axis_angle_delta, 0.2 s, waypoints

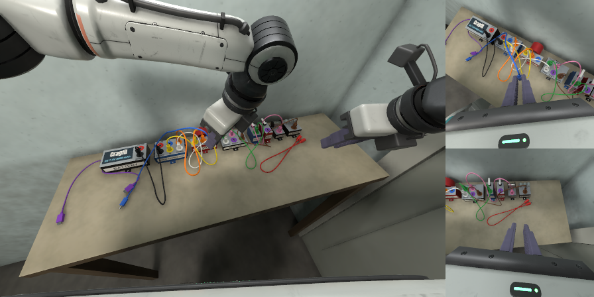R 410 -289 1036, 47 0 -88, 0 -100 0, 21. L 439 12 1021, 25 32 -91, 78 -63 -1, 11. Base. Head -2 50. Camera 147 -3 1338, 65 -3 -76, -4 -100 0

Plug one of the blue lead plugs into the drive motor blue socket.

right position: 0.0 0.0 0.0
left position: 5.2 -0.3 -1.8; rotation: 0.76 -0.65 0.06 8.6; gripper: 0.0
base: 0.0 0.0 0.0
